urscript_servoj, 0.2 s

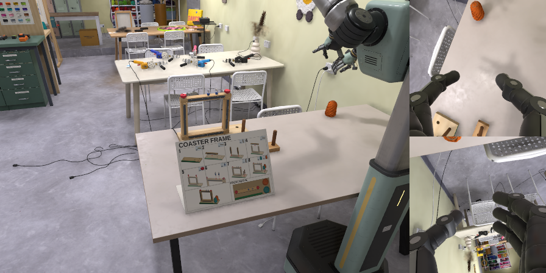R joints 65 58 -74 92 -50 -24 25, 682 -338 1077, 57 8 -82, 5 99 13, 39, tips 0 -29 145, 23 28 146, 0 28 147, -23 28 146. L joints 127 14 -120 125 -39 -8 -148, 469 -66 1221, 34 -38 -86, -93 -29 -24, 48, tips 0 33 145, 23 -103 129, 0 -32 147, -23 -103 129. Torso joints 929. Base. Camera -767 1079 1594, 83 -28 -49, -32 -95 1
servoj([1.1383, 1.0176, -1.2947, 1.6097, -0.8665, -0.4213, 0.4344]) # right
rq_move(175) # right
set_thumb([0.000, -0.029, 0.145]) # right
set_index([0.023, 0.028, 0.146]) # right
set_middle([0.000, 0.028, 0.147]) # right
set_ring([-0.023, 0.028, 0.146]) # right
servoj([2.2168, 0.2512, -2.0886, 2.1755, -0.6758, -0.1327, -2.5748]) # left
rq_move(158) # left
set_thumb([0.000, 0.033, 0.145]) # left
set_index([0.023, -0.103, 0.129]) # left
set_middle([0.000, -0.032, 0.147]) # left
set_ring([-0.023, -0.103, 0.129]) # left
set_torso([0.929])
set_base([0.000, 0.000, 0.0000])

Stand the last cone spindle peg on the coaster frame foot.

rq_move(157) # left
set_thumb([0.000, 0.034, 0.145]) # left
set_index([0.023, -0.102, 0.130]) # left
set_middle([0.000, -0.033, 0.147]) # left
set_ring([-0.023, -0.102, 0.130]) # left
set_base([0.000, 0.000, 0.0001])
